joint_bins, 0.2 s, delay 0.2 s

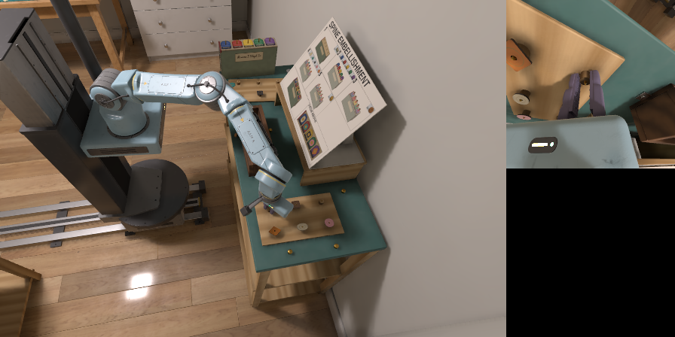R joints 17 73 -63 59 -91 -92 95, 576 -430 825, 0 0 -100, -70 71 0, 15. Torso joints 457. Base. Camera 459 -832 1670, 8 55 -83, 99 -9 4

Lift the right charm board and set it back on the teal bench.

126 125 126 142 128 132 115 28 128 128 128 128
